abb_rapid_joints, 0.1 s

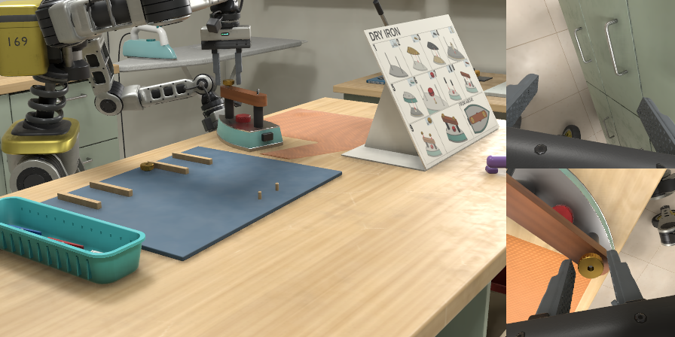R joints 104 46 -94 112 99 -91 166, 407 -169 1037, 2 0 -100, -98 19 -3, 36. L joints 8 22 -13 100 -145 80 -150, 445 195 762, 29 -30 -91, 19 -91 36, 110. Torso joints 429. Base. Camera 229 -1784 1316, 14 95 -29, 99 -15 -2
T_ROB_R: MoveAbsJ [103.7,45.9,-94.3,111.9,99.5,-91.2,166.5], vmax, fine, tool0;
T_ROB_R: g_MoveTo 36.3;
T_ROB_L: MoveAbsJ [7.9,21.6,-13.1,99.7,-144.6,80.3,-149.7], vmax, fine, tool0;
T_ROB_L: g_MoveTo 110.0;
Set_torso [429.1];
Set_base [0.0,0.0,0.0];

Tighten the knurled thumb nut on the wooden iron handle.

T_ROB_R: MoveAbsJ [103.0,46.0,-93.5,112.0,99.2,-91.5,156.6], vmax, fine, tool0;
